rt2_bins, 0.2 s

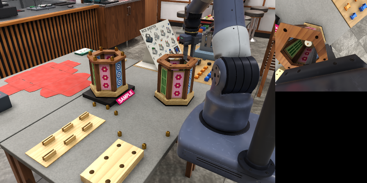R 342 -386 222, 0 0 -100, -48 -88 0, 32. Base. Camera -20 666 628, 47 -73 -49, -84 -54 -1

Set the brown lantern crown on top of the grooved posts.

0 128 128 127 128 128 128 255 128 128 128
